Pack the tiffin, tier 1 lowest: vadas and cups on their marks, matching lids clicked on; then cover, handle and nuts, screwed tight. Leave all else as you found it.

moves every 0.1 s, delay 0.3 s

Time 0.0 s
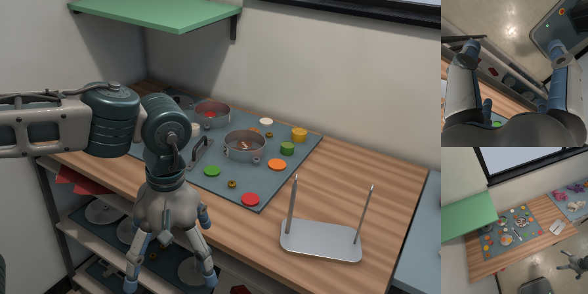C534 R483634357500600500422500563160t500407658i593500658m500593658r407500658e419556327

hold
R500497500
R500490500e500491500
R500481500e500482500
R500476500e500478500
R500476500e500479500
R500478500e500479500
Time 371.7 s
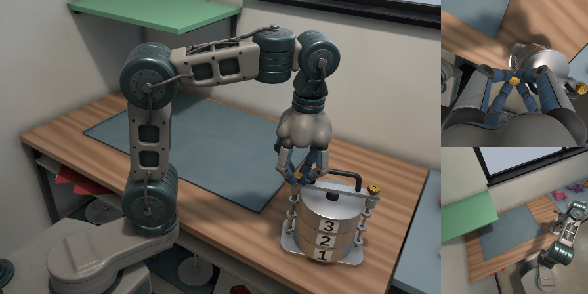C534 R546622400502600500564499423016t500482656i518500657m500517656r482500657e473567397

R500512499500520502500e502500500
R501512498500514502500
hold
R500512498500505503500
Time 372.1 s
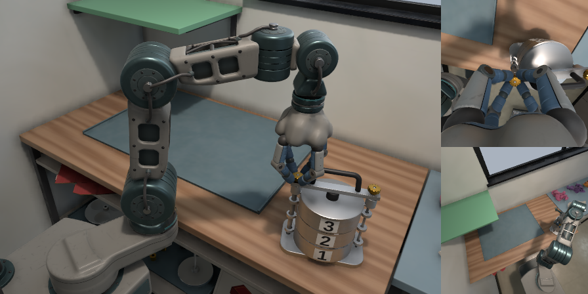C534 R546622401502600500540499409016t500484655i518500657m500519656r482500657e473567399

R500512498
hold
hold
R500505498500500503500t500518489i466500477m500467479r533500478
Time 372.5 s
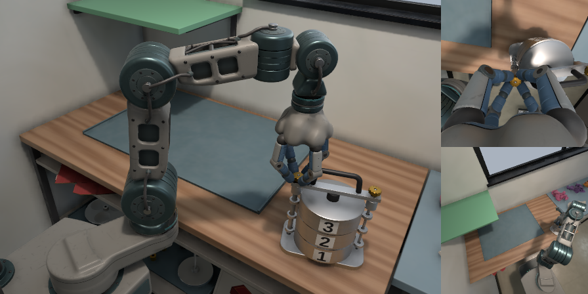C534 R546622401503600500535499406016t500485655i518500657m500520656r482500657e473567398

R500499498500497503500t500506497i488500494m500488495r512500494
R500498498500498502500t500499500i501500500m500501500r499500500
R500499499500498501500t500498500i503500500m500503500r497500500
R500499499500484501500t500497500i504500500m500505500r496500500
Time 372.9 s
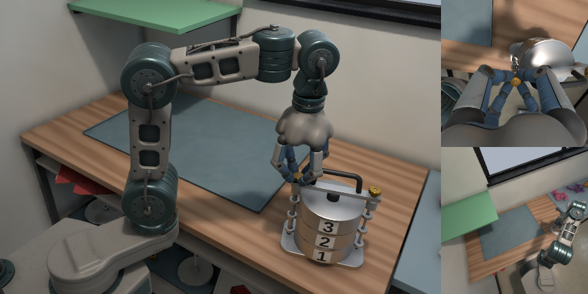C534 R546622401502600500537499407017t500484655i518500658m500520656r482500657e473567398

R500499499500470500500t500498499
R500500499500477500500m500501500
R500501500500491500500
R500501501r499500500
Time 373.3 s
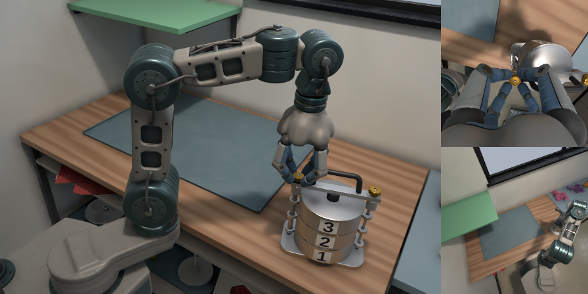C534 R546622400500600500553500415025t500480656i522500658m500524657r478500657e474567397

hold
Rt500499503i494500500m500497501r504500501
hold
Rt500501502i494500500m500496501r505500500
Rt500504500i499500499m500495500r501500499
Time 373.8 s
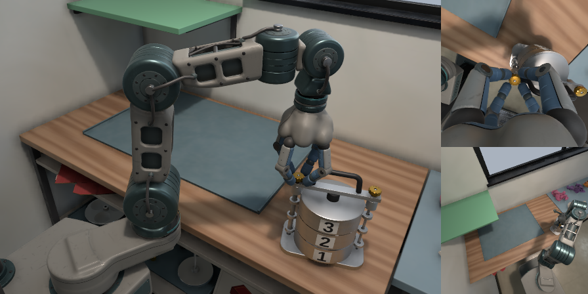C534 R546622400500600500565500424026t500479655i523500658m500524657r477500657e474567396

Rt500505500m500499500r501500499
Rt500505500m500500499
Rt500510495i480500491m500482491r518500491
Rt500520487i465500479m500466479r534500479
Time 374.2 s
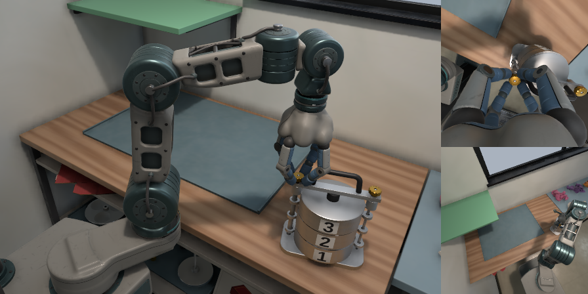C534 R546622400500600500565500424024t500479658i520500659m500522658r480500658e474567396

R500501500t500527480i456500466m500455466r543500467
R500506499500501500500t500526482i457500467m500456467r542500468
R501512498500502500500
R501513498500507501500t500524484m500457468
